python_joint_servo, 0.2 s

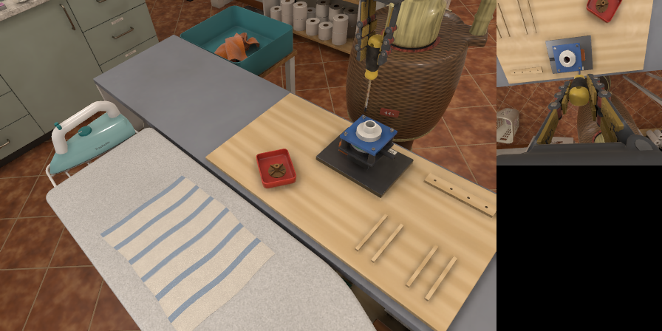R joints 7 -10 24 101 1 65 -162, 478 -49 308, 0 1 -100, -42 -91 -1, 31. Torso joints 243. Camera 1192 33 747, -56 -35 -75, -41 90 -12
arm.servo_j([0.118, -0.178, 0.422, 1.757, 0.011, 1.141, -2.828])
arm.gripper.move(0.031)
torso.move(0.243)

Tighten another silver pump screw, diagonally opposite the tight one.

arm.servo_j([0.116, -0.175, 0.428, 1.760, 0.011, 1.129, -2.827])
arm.gripper.move(0.022)
